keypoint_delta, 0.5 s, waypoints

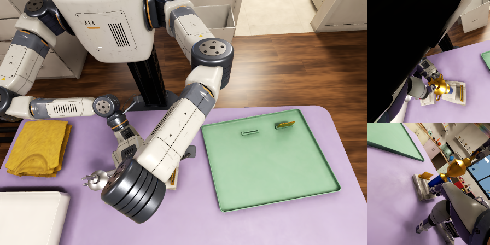R -192 660 197, 5 96 -27, 65 -23 -72, 96, tips 15 -12 123, 21 105 124, 4 106 125, -13 107 122, -28 104 102. L -129 478 129, 0 100 0, 50 0 -87, 4, tips 19 -34 124, 15 -61 125, 7 -45 63, -10 -43 56, -22 -42 51. Base. Camera 700, -5 89 44, 100 6 0

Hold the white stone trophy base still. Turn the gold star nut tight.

R500506497496498507497505505t500500500i500500500m500495501 L501500500497500502506500497t498491498i502510497m500500500r500501500l501500501 B500501500
